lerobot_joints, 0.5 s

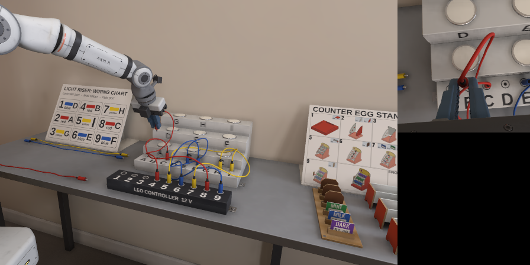R joints -48 21 90 18 41 -31, 456 507 176, 17 49 -86, 94 -35 -2, 12. Torso joints 314. Base. Camera 584 -418 427, 4 96 -29, 100 -3 3
{"j1.pos": -48.0, "j2.pos": 20.7, "j3.pos": 90.2, "j4.pos": 17.7, "j5.pos": 41.5, "j6.pos": -31.5, "grip.pos": 11, "t1.pos": 313.7, "forward.pos": 0.0, "left.pos": 0.0, "turn_left.pos": 0.0}

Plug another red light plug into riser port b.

{"j1.pos": -47.7, "j2.pos": 24.5, "j3.pos": 99.0, "j4.pos": 25.3, "j5.pos": 28.4, "j6.pos": -41.7, "grip.pos": 0, "t1.pos": 313.7, "forward.pos": 0.0, "left.pos": 0.0, "turn_left.pos": 0.0}
